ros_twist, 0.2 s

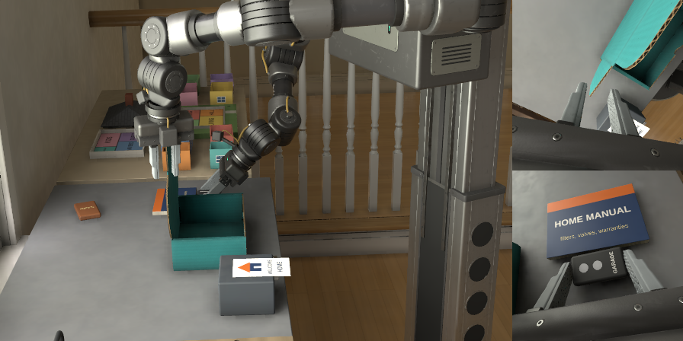R 361 -407 23, 66 -26 -71, -37 -93 0, 69. L 577 -57 249, -1 -14 -99, -100 8 0, 30. Base. Camera 1052 1465 863, -38 -85 -36, -91 42 -3

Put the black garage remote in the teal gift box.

right_twist: {linear: {x: -0.025, y: 0.011, z: 0.099}, angular: {x: 0.00, y: 0.00, z: 0.00}}
right_gripper: {position: 0.059}
left_twist: {linear: {x: 0.000, y: 0.000, z: 0.000}, angular: {x: 0.00, y: 0.00, z: 0.00}}
left_gripper: {position: 0.030}
cmd_vel: {linear: {x: 0.000, y: 0.000}, angular: {z: 0.00}}
